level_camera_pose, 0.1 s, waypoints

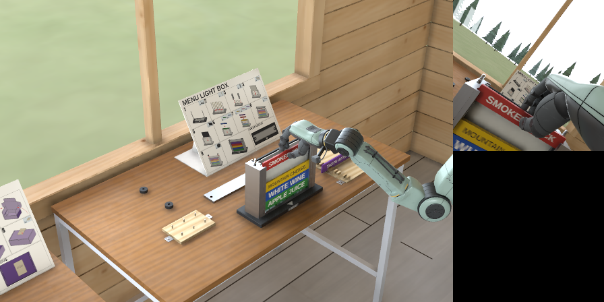R 199 1119 1849, -37 83 42, -54 -56 63, 14, tips 19 37 149, 31 70 150, 8 71 150, -13 51 70. Base. Camera 1344, 0 52 85, 100 1 0
R550780712463583542446444563014t500500500i500500500m500500500r500500500 B500500500

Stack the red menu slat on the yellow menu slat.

R550781712447561559459421546015i500503500m500502500r500497509
